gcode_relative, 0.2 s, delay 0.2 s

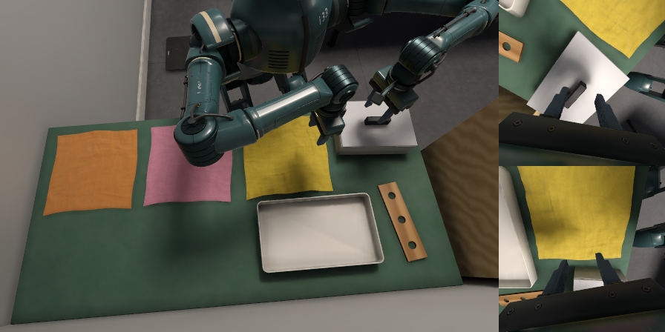R 342 -50 122, 1 0 -100, -99 17 -1, 50. L 361 130 126, 2 -3 -100, -100 -1 -2, 50. Base. Camera 575 -362 798, -31 14 -94, 44 90 -1

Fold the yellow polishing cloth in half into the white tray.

T1 G91 G1 X-1.0 Y-6.5 Z-0.9 A-0.2 B0.1 C0.6 S50.5
T2 G91 G1 X0.0 Y-6.0 Z-0.6 A0.5 B0.4 C-1.7 S50.3
